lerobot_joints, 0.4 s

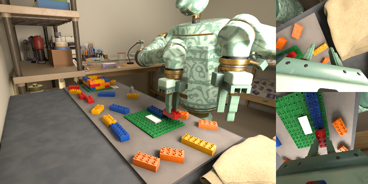R joints 87 -22 -76 64 112 -126 35, 434 182 71, -1 0 -100, -100 -3 1, 24. L joints 78 77 -56 120 134 -126 49, 424 378 127, 0 0 -100, 59 81 0, 48. Torso joints 229. Base. Camera 868 601 323, -53 -79 -30, -83 55 0
{"right_j1.pos": 86.6, "right_j2.pos": -22.2, "right_j3.pos": -75.6, "right_j4.pos": 64.2, "right_j5.pos": 111.9, "right_j6.pos": -126.0, "right_j7.pos": 35.2, "right_grip.pos": 22, "left_j1.pos": 77.6, "left_j2.pos": 77.2, "left_j3.pos": -55.8, "left_j4.pos": 119.9, "left_j5.pos": 134.4, "left_j6.pos": -126.1, "left_j7.pos": 49.3, "left_grip.pos": 44, "t1.pos": 228.6, "forward.pos": 0.0, "left.pos": 0.0, "turn_left.pos": 0.0}

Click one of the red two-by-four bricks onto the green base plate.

{"right_j1.pos": 84.1, "right_j2.pos": -21.8, "right_j3.pos": -76.4, "right_j4.pos": 63.9, "right_j5.pos": 108.5, "right_j6.pos": -124.0, "right_j7.pos": 32.6, "right_grip.pos": 0, "left_j1.pos": 77.6, "left_j2.pos": 77.2, "left_j3.pos": -55.8, "left_j4.pos": 119.8, "left_j5.pos": 134.4, "left_j6.pos": -126.0, "left_j7.pos": 49.2, "left_grip.pos": 44, "t1.pos": 228.6, "forward.pos": 0.0, "left.pos": -0.1, "turn_left.pos": 0.0}
